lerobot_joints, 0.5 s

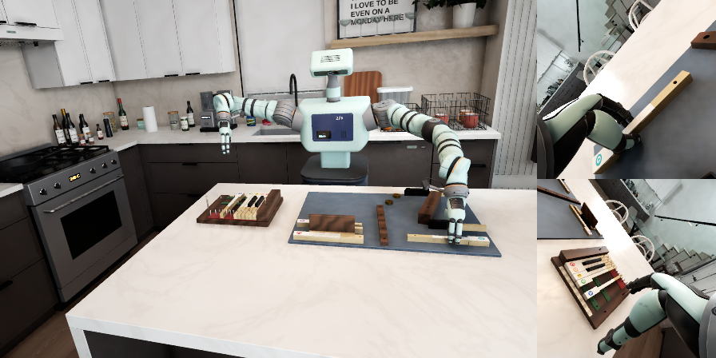R joints 135 119 -118 122 116 -70 33, 408 -391 1121, 0 0 -100, 97 25 0, 81, tips 13 -10 103, 20 89 104, 5 90 105. L joints 78 53 -78 40 106 -49 19, 701 403 936, 1 0 -100, -100 -3 -1, 16, tips 13 -25 104, 20 -53 105, 6 -54 106. Torso joints 262. Base. Camera 1670 187 1450, -90 -29 -33, -28 96 -8
{"right_j1.pos": 134.5, "right_j2.pos": 119.2, "right_j3.pos": -117.8, "right_j4.pos": 122.2, "right_j5.pos": 115.7, "right_j6.pos": -69.6, "right_j7.pos": 32.6, "right_grip.pos": 100, "right_thumb_x.pos": 12.7, "right_thumb_y.pos": -10.3, "right_thumb_z.pos": 103.3, "right_index_x.pos": 19.9, "right_index_y.pos": 88.9, "right_index_z.pos": 104.4, "right_middle_x.pos": 5.3, "right_middle_y.pos": 89.8, "right_middle_z.pos": 105.2, "left_j1.pos": 78.0, "left_j2.pos": 52.9, "left_j3.pos": -77.6, "left_j4.pos": 40.1, "left_j5.pos": 105.5, "left_j6.pos": -48.6, "left_j7.pos": 19.1, "left_grip.pos": 20, "left_thumb_x.pos": 13.1, "left_thumb_y.pos": -24.7, "left_thumb_z.pos": 104.3, "left_index_x.pos": 19.8, "left_index_y.pos": -53.1, "left_index_z.pos": 105.5, "left_middle_x.pos": 5.6, "left_middle_y.pos": -53.9, "left_middle_z.pos": 105.7, "t1.pos": 262.3, "forward.pos": 0.0, "left.pos": 0.0, "turn_left.pos": 0.0}

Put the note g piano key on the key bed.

{"right_j1.pos": 134.5, "right_j2.pos": 119.2, "right_j3.pos": -117.8, "right_j4.pos": 122.2, "right_j5.pos": 115.7, "right_j6.pos": -69.6, "right_j7.pos": 32.6, "right_grip.pos": 100, "right_thumb_x.pos": 12.4, "right_thumb_y.pos": -10.4, "right_thumb_z.pos": 102.7, "right_index_x.pos": 20.0, "right_index_y.pos": 89.0, "right_index_z.pos": 104.4, "right_middle_x.pos": 5.7, "right_middle_y.pos": 90.0, "right_middle_z.pos": 105.0, "left_j1.pos": 78.0, "left_j2.pos": 52.9, "left_j3.pos": -77.6, "left_j4.pos": 40.1, "left_j5.pos": 105.5, "left_j6.pos": -48.6, "left_j7.pos": 19.1, "left_grip.pos": 0, "left_thumb_x.pos": 13.1, "left_thumb_y.pos": -31.8, "left_thumb_z.pos": 102.7, "left_index_x.pos": 20.1, "left_index_y.pos": -47.1, "left_index_z.pos": 103.9, "left_middle_x.pos": 5.7, "left_middle_y.pos": -46.2, "left_middle_z.pos": 104.1, "t1.pos": 262.3, "forward.pos": 0.0, "left.pos": 0.1, "turn_left.pos": 0.0}
